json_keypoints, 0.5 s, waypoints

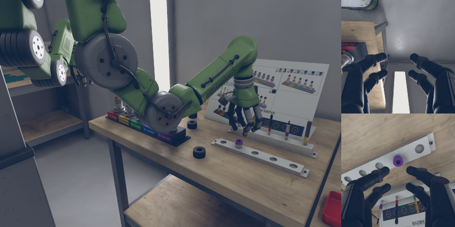R 503 -318 86, 13 -5 -99, 38 92 0, 30, tips 19 -23 147, 18 23 147, -18 23 147, -18 -23 147. L 360 456 160, 14 0 -99, 0 100 0, 42, tips 18 29 146, 18 -29 146, -18 -29 147, -18 29 147. Base. Camera -162 -595 425, 68 63 -38, 66 -75 -4
{"right": {"points": [487.6, -311.7, 205.1, 493.6, -340.9, 86.2, 512.5, -294.9, 86.2], "thumb": [18.8, -22.7, 146.7], "index": [18.4, 23.0, 146.8], "middle": [-18.4, 22.7, 146.7], "ring": [-18.4, -22.7, 146.7]}, "left": {"points": [343.0, 455.9, 278.9, 359.7, 487.1, 160.1, 359.5, 425.0, 160.0], "thumb": [18.3, 29.1, 146.3], "index": [18.4, -29.1, 146.1], "middle": [-18.4, -28.8, 146.6], "ring": [-18.4, 28.9, 146.6]}, "base": [0.0, 0.0, 0.000]}

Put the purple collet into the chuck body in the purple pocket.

{"right": {"points": [487.7, -310.1, 174.5, 493.9, -339.5, 55.7, 512.7, -293.7, 55.6], "thumb": [18.8, -22.5, 146.7], "index": [18.4, 22.9, 146.8], "middle": [-18.4, 22.0, 146.1], "ring": [-18.4, -23.1, 146.0]}, "left": {"points": [342.9, 456.1, 278.8, 359.6, 487.5, 160.0, 359.4, 425.0, 159.9], "thumb": [18.3, 29.2, 146.3], "index": [18.4, -29.3, 146.1], "middle": [-18.4, -29.1, 146.6], "ring": [-18.4, 29.2, 146.6]}}
